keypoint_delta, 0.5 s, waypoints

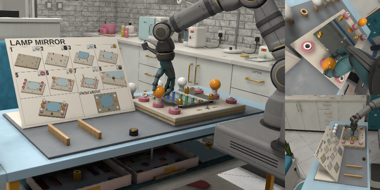R 74 294 1258, -38 89 -26, 72 46 51, 34, tips 13 14 104, 20 60 105, 5 61 106. Base. Camera 1234, 1 24 97, 100 -4 0

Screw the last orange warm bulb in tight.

R510500469485506584477493531t504520496i499488497m500489497 B500500500
